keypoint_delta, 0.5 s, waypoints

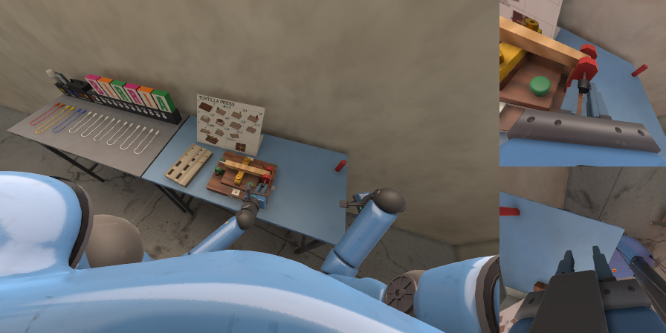R 432 673 218, 15 97 19, 12 17 -98, 38. L 67 749 358, 40 41 82, 91 -26 -32, 20. Base. Camera 870, 0 84 54, 100 0 0

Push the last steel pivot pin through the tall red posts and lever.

R500500501501501500501501500 L506500515481505506517495493 B500500500
